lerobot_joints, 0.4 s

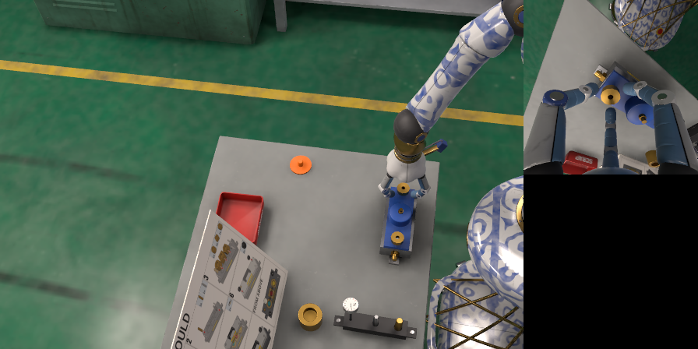R joints 57 39 49 133 -57 35 -59, 380 -82 80, -1 0 -100, -10 99 0, 43, tips 0 -29 147, 26 14 147, -26 15 147. Torso joints 581. Base. Camera 417 793 1558, 17 -50 -85, -98 -19 -9
{"j1.pos": 57.5, "j2.pos": 38.9, "j3.pos": 49.5, "j4.pos": 132.5, "j5.pos": -57.4, "j6.pos": 34.7, "j7.pos": -58.6, "grip.pos": 30, "thumb_x.pos": 0.0, "thumb_y.pos": -29.2, "thumb_z.pos": 146.9, "index_x.pos": 25.6, "index_y.pos": 14.3, "index_z.pos": 146.9, "middle_x.pos": -25.9, "middle_y.pos": 14.9, "middle_z.pos": 146.6, "t1.pos": 581.3, "forward.pos": 0.0, "left.pos": 0.0, "turn_left.pos": 0.0}

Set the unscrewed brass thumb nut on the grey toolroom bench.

{"j1.pos": 48.3, "j2.pos": 33.6, "j3.pos": 38.0, "j4.pos": 132.4, "j5.pos": -46.5, "j6.pos": 28.4, "j7.pos": -15.7, "grip.pos": 30, "thumb_x.pos": 0.0, "thumb_y.pos": -29.6, "thumb_z.pos": 146.8, "index_x.pos": 25.9, "index_y.pos": 14.7, "index_z.pos": 146.8, "middle_x.pos": -25.4, "middle_y.pos": 14.4, "middle_z.pos": 146.7, "t1.pos": 581.4, "forward.pos": 0.0, "left.pos": 0.0, "turn_left.pos": 0.0}
